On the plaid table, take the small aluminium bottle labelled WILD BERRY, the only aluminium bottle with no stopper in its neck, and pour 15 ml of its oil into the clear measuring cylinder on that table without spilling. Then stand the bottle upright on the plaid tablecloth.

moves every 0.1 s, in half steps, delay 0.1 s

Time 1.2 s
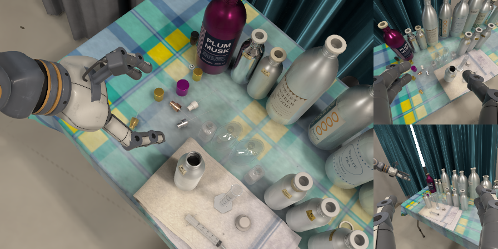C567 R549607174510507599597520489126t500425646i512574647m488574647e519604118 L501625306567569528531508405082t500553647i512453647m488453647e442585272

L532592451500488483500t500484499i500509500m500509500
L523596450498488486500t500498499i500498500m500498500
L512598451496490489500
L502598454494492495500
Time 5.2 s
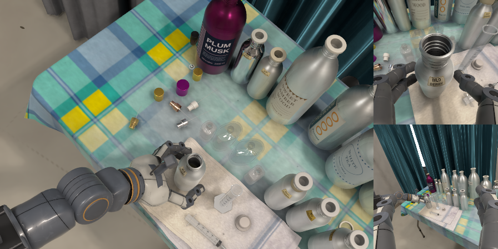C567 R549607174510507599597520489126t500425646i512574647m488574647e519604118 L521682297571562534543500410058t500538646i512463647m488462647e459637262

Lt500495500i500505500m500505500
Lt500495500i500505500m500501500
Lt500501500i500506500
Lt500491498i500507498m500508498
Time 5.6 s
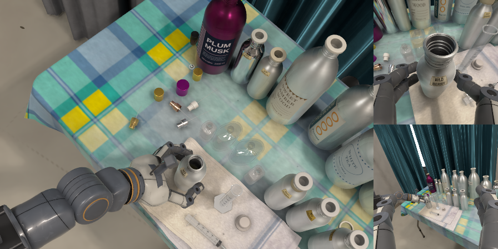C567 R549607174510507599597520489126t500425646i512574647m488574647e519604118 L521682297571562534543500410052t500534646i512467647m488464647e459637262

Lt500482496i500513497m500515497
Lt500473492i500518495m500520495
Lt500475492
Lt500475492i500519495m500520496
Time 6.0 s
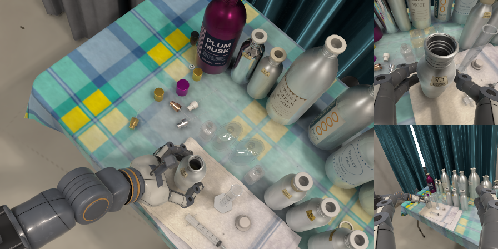C567 R549607174510507599597520489126t500425646i512574647m488574647e519604118 L521682297571562534543500410049t500533645i512468647m488466646e459637262

hold
Li500520495
hold
L500494500
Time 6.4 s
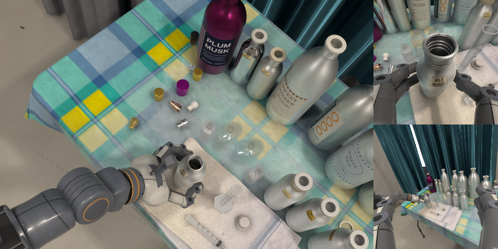C567 R549607174510507599597520489126t500425646i512574647m488574647e519604118 L521683297571562534543500410048t500533645i512468647m488466647e459637262

L498482499
L497468500
L497456500
L497454500
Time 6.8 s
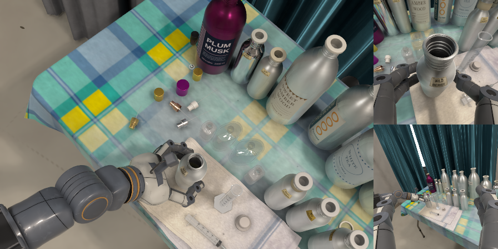C567 R549607174510507599597520489126t500425646i512574647m488574647e519604118 L521679297571562534543500410048t500533645i512468647m488466647e459635262

L498468499
hold
hold
hold
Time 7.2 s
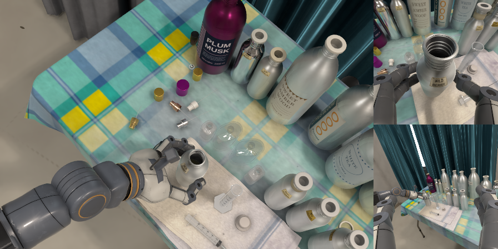C567 R549607174510507599597520489126t500425646i512574647m488574647e519604118 L521674297571562534543500410048t500533645i512468647m488466647e458630262

L500486510505494504500
L504476521510488507500
L510464533516482512500
L511460538521480516500
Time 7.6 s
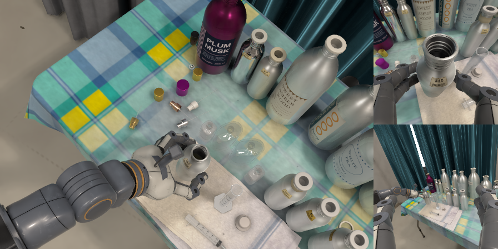C567 R549607174510507599597520489126t500425646i512574647m488574647e519604118 L522671300567563540548506412048t500533645i512468647m488466647e460628261

L513464530527482518500
L511478516528486519500
L512488504530490520500
L510494497532494521500
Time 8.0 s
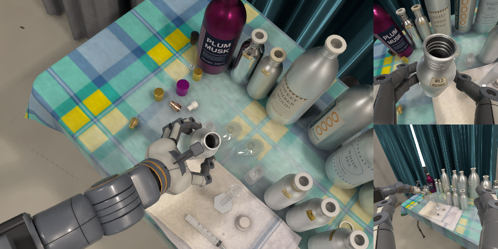C567 R549607174510507599597520489126t500425646i512574647m488574647e519604118 L525666306553561559555528421048t500533645i512468647m488466647e470624258

L509498492533496522500
L510502487533498522500
L510506487532498524500
L510506487530498523500
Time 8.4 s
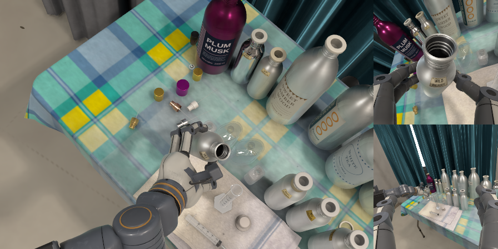C567 R549607174510507599597520489126t500425646i512574647m488574647e519604118 L527666305542553573550553432048t500533645i512468647m488466647e478627250

L511506486530500523500
L509506484530500523500
L507504488527500520500
L506504489522500517500
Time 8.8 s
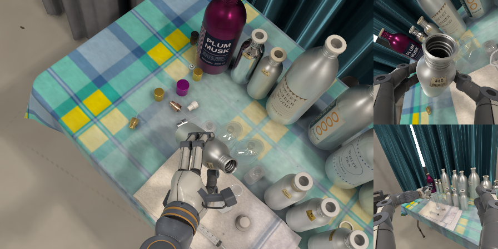C567 R549607174510507599597520489126t500425646i512574647m488574647e519604118 L529668302534543584540574446048t500533645i512468647m488466647e484634242

L503504492517500510500
L503502492512500507500
L501500496506500505500
hold
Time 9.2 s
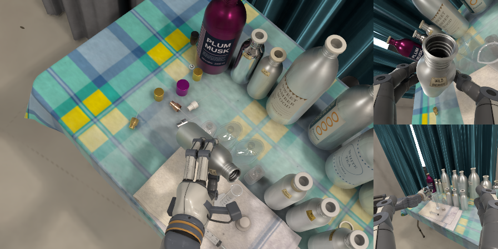C567 R549607174510507599597520489126t500425646i512574647m488574647e519604118 L530669301532535588534582455048t500533645i512468647m488466647e488639238

L497496500
hold
L497496500502500501500
L498498499505500504500
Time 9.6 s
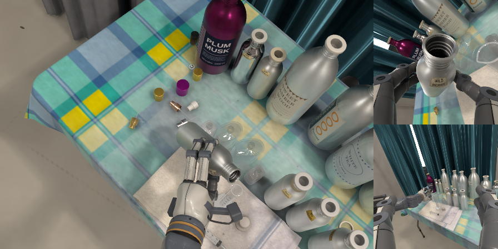C567 R549607174510507599597520489126t500425646i512574647m488574647e519604118 L530669301531535588534583455048t500533645i512468647m488466647e488640238

L498498499510500507500
L501498498516500512500
L501498498521500516500
L502498497522500517500
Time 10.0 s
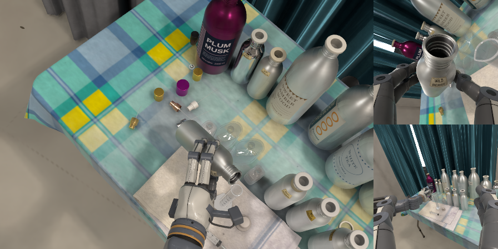C567 R549607174510507599597520489126t500425646i512574647m488574647e519604118 L530669301529530591528588462048t500533645i512468647m488466647e489642237

L501498496522498517500
L501496496521498516500
L500496497519500514500
L498496499518500513500
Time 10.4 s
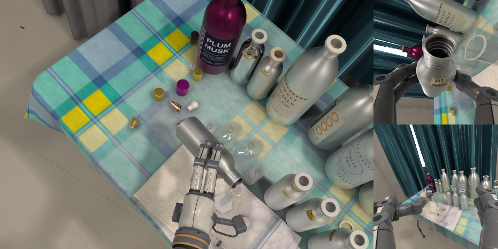C567 R549607174510507599597520489126t500425646i512574647m488574647e519604118 L531668300526519595518596476048t500533645i512468647m488466647e492648235

L498494499516500512500
L500492500514500508500
L498492499511500506500
L498494499506500505500
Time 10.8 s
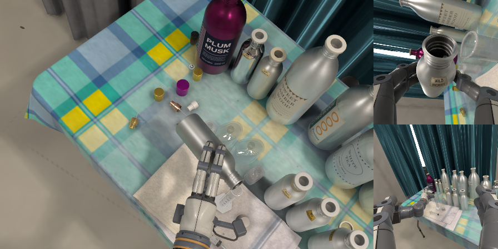C567 R549607174510507599597520489126t500425646i512574647m488574647e519604118 L531668300525510596510599487048t500533645i512468647m488466647e493652234

L498496499505500504500
L497496500503500502500
hold
hold
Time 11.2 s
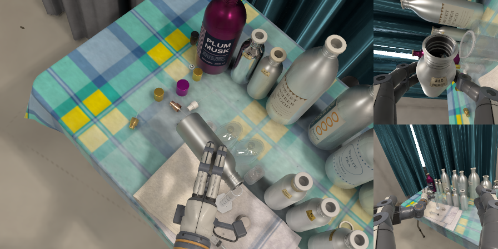C567 R549607174510507599597520489126t500425646i512574647m488574647e519604118 L531667300525508597508599490048t500533645i512468647m488466647e493653234

hold
hold
hold
hold
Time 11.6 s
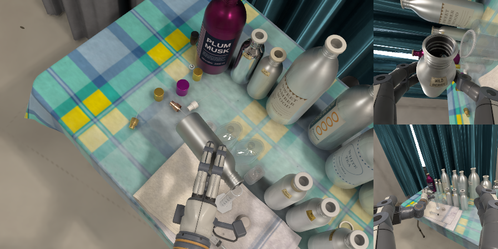C567 R549607174510507599597520489126t500425646i512574647m488574647e519604118 L531667300525508597508599490048t500533645i512468647m488466647e493653234

hold
hold
hold
hold
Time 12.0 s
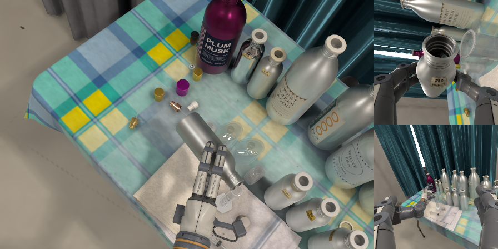C567 R549607174510507599597520489126t500425646i512574647m488574647e519604118 L531667300525508597508599490048t500533645i512468647m488466647e493653234

L500496497502500501500
L500496497505500504500
hold
hold
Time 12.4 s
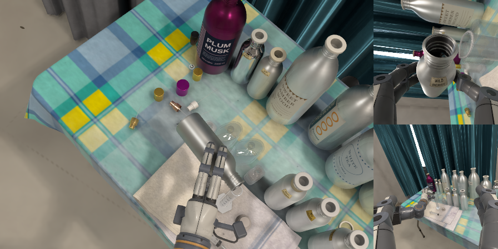C567 R549607174510507599597520489126t500425646i512574647m488574647e519604118 L531667300524507597506599491048t500533645i512468647m488466647e493653233

hold
hold
hold
hold
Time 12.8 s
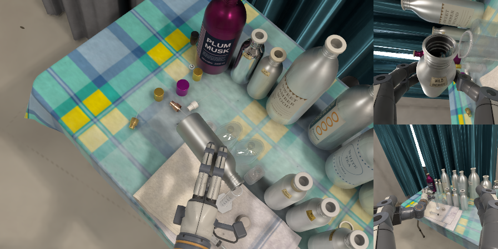C567 R549607174510507599597520489126t500425646i512574647m488574647e519604118 L531667300524507597506599492048t500533645i512468647m488466647e493654233

hold
hold
hold
hold
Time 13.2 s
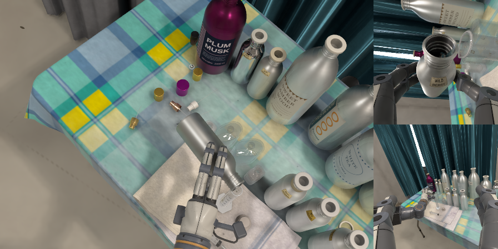C567 R549607174510507599597520489126t500425646i512574647m488574647e519604118 L531667300525507597506599492048t500533645i512468647m488466647e493653233

hold
hold
L500496500502500501500
L498496499503500502500
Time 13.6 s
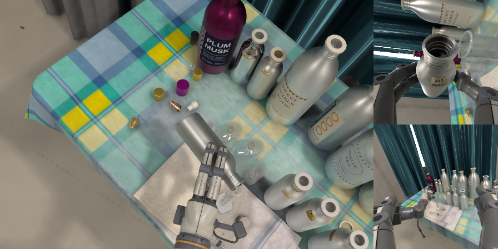C567 R549607174510507599597520489126t500425646i512574647m488574647e519604118 L531667300525507597506599492048t500533645i512468647m488466647e493653233

L498496499503500502500
hold
hold
hold
